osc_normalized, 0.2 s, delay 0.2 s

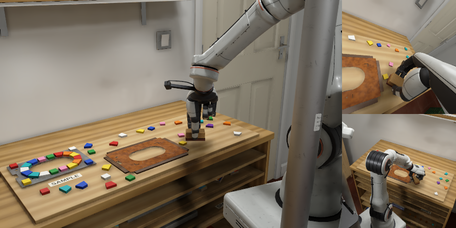R 527 109 70, 0 0 -100, 92 -38 0, 34, tips 22 40 176, 34 95 178, 9 95 177, -15 61 80, -31 59 73. Base. Camera -536 608 550, 88 -34 -33, -36 -93 -1

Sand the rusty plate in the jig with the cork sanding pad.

[-0.028, 0.100, 0.000, -0.005, -0.003, -0.350, 0.72, 0.000, 0.000, 0.000, 0.000, 0.000, 0.000, 0.000, 0.000, 0.000, 0.000, 0.000, 0.000, 0.000, 0.000, 0.000, 0.000, 0.000, 0.000]
